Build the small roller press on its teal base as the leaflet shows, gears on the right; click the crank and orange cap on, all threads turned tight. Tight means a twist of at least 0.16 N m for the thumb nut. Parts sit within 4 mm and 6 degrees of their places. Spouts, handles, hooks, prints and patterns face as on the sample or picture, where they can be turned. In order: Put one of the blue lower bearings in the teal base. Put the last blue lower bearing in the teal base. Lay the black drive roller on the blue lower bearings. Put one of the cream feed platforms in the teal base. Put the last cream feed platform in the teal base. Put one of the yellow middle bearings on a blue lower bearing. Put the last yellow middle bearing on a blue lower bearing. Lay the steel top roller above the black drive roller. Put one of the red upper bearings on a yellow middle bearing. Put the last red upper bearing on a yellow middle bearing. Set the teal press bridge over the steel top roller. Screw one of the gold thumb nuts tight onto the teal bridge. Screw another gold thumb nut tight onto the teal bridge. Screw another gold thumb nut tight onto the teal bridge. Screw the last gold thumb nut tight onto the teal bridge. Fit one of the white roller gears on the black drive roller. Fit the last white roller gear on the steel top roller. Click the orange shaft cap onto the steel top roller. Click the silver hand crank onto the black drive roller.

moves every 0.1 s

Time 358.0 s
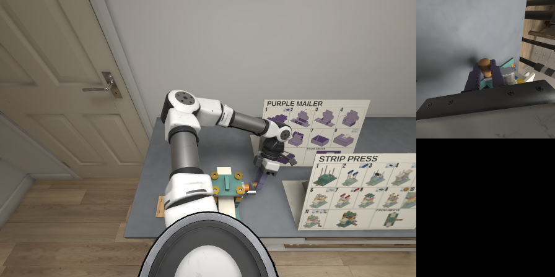C550 R548660320476582449499447415020e481575338 E500550

R495501500
R495500500
R494499500
R494499500
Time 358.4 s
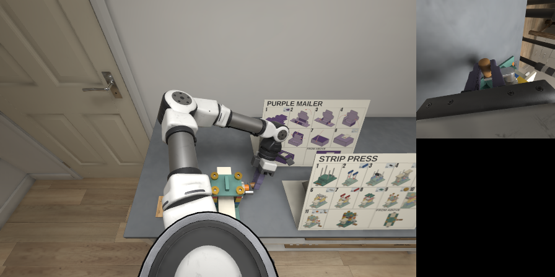C550 R546660321476582448499447415020e479575337 E500550

R493500500
R494500500
R494500500
R494500500
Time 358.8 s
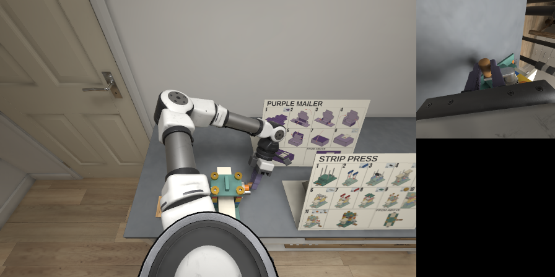C550 R544660320476582448499447415020e477574336 E500550

R500500500
hold
hold
hold
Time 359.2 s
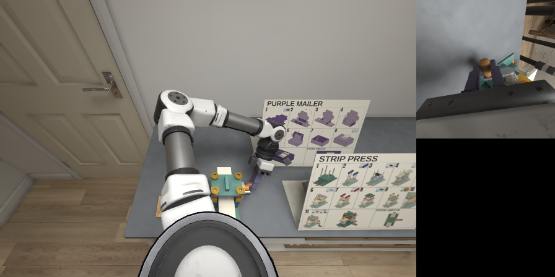C550 R544660321476582448499447415020e477575337 E500550

hold
hold
R500500500500500500516
hold
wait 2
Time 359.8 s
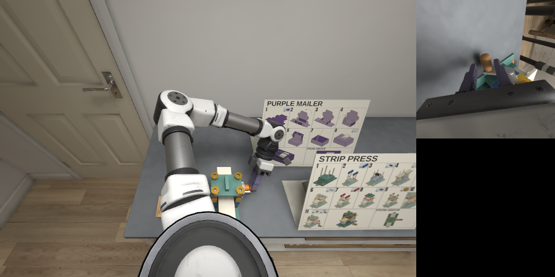C550 R544660321476582448499447415036e476575336 E500550

hold
hold
hold
hold
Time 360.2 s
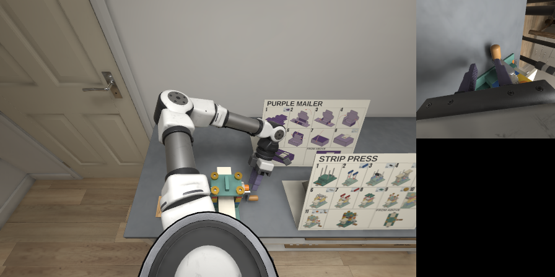C550 R544660321476582448499447415036e477575336 E500550

hold
hold
hold
R500500500501500500528
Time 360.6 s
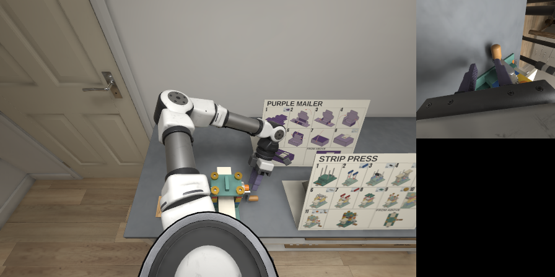C550 R544660321476582448499447415036e477575336 E500550

R502495501502500500500
R504491501504500500500
R504492493510500501500
R503497484515500501500
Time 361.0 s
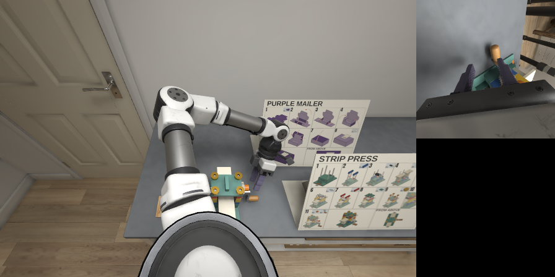C550 R545657320475586455499453412055e477571336 E500550

R502500482515500500500
R501501486512500500500
R501501492506500500500
R501500497
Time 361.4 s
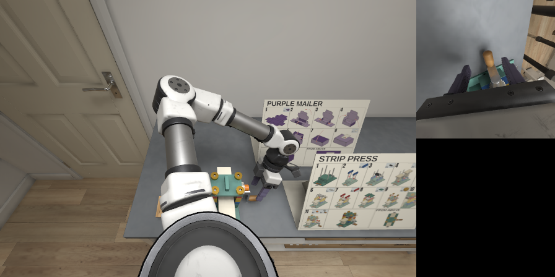C550 R545657314475592470499469405064e479564336 E500550

hold
hold
R498507499
R495515498
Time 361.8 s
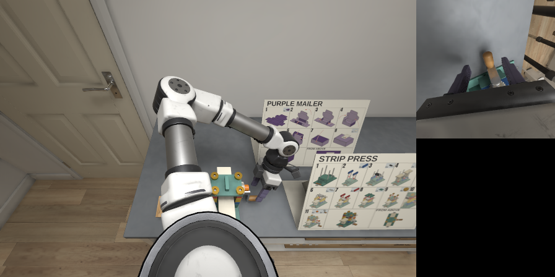C550 R545659314475592470499469405064e479565336 E500550

R494519497
R495517497
R498510498
hold
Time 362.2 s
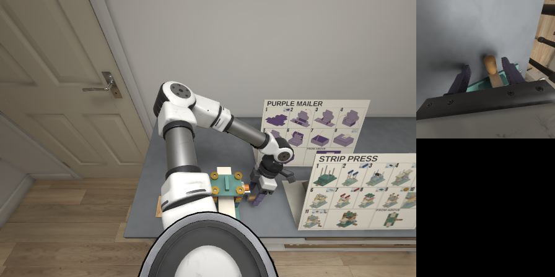C550 R543665312475592470499469405064e478569337 E500550

R500500500
R500500500501500500460
R500500500500500500460
R500500500500500500460
hold
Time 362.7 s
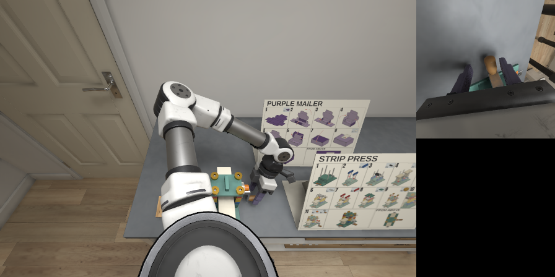C550 R543665312475592470499469405049e478568337 E500550

R500500500500500500473
hold
hold
hold
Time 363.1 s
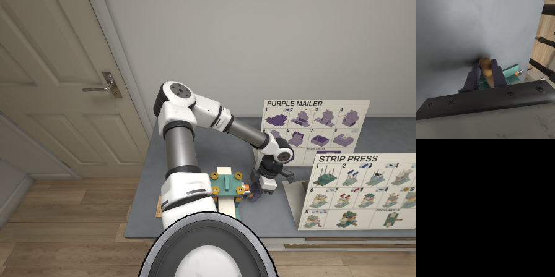C550 R543665312475592470499469405022e478568337 E500550

R500500500500500500528
R500499500
hold
hold
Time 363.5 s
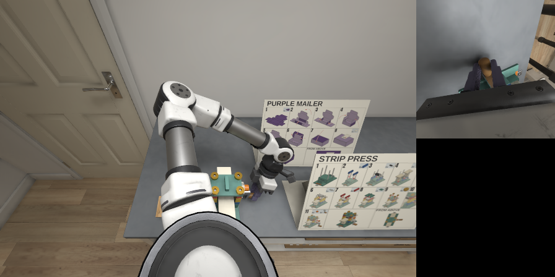C550 R543665312475592470499469405022e478568337 E500550

hold
hold
hold
hold
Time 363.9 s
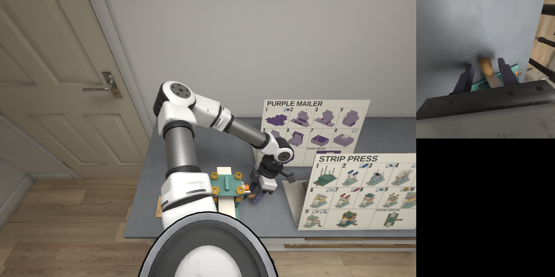C550 R543665312475592470499469405050e478568337 E500550

R500499501
R502493503
R504486504
R505482505
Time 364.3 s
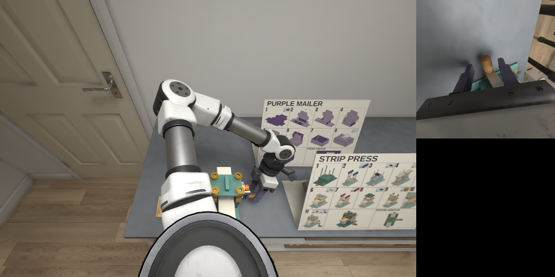C550 R544662313475592470499469405050e478567336 E500550

R504482505
R503488504
hold
hold
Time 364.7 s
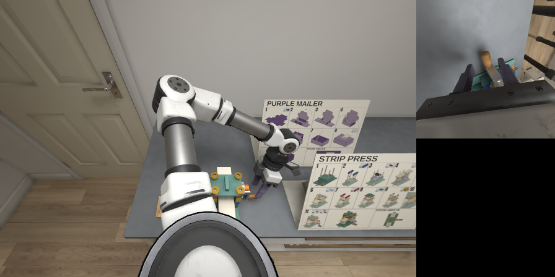C550 R545657315475592470499469405050e478564336 E500550

hold
R499491504500500500530
R498480509
R496470514
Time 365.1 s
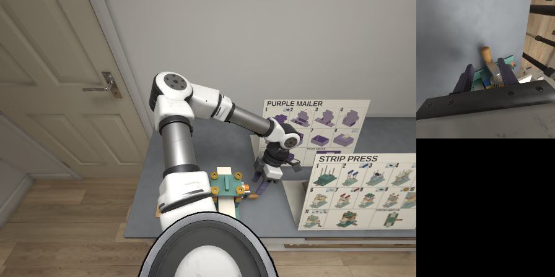C550 R545653317475592470499469405050e477562335 E500550

R496465517
R496462518
R496461518
R496461518500500500500
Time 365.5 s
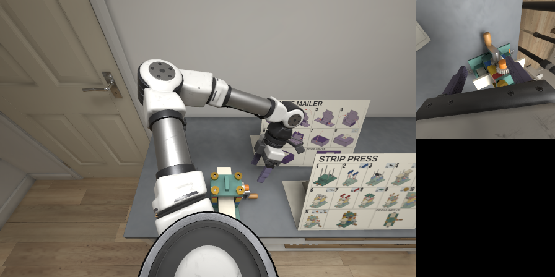C550 R543635325475592470499469405080e473553332 E500550

R495461518
R496462518e492487493
R496463517e492499497
R496469514e493501498
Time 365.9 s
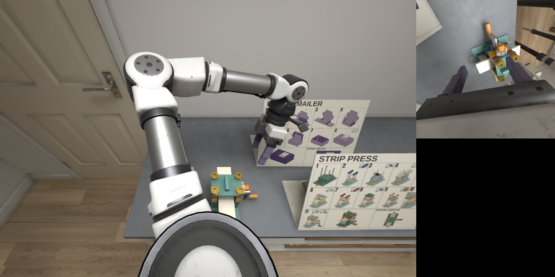C550 R541619333476592471499469405080e470548329 E500550

R497477511
R499487507
hold
R500500500
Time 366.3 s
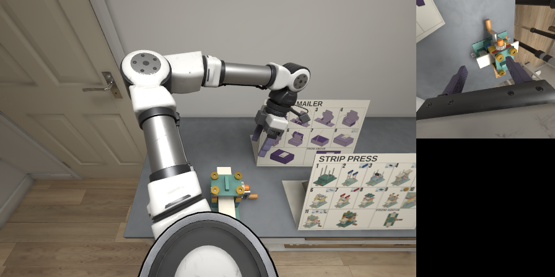C550 R541614335475592470499469405080e469547329 E500550

hold
hold
hold
hold
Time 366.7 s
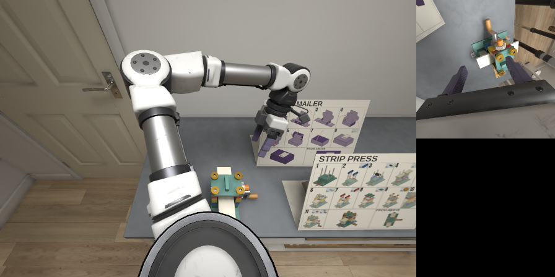C550 R541614335475592470499469405080e469547329 E500550

hold
hold
hold
hold
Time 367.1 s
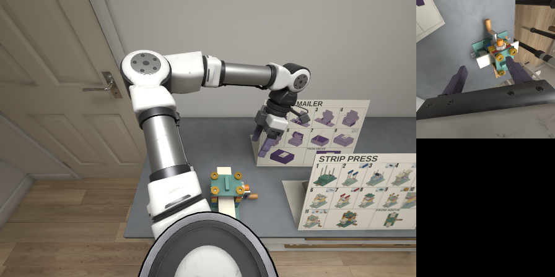C550 R541614335475592470499469405080e469547329 E500550

done
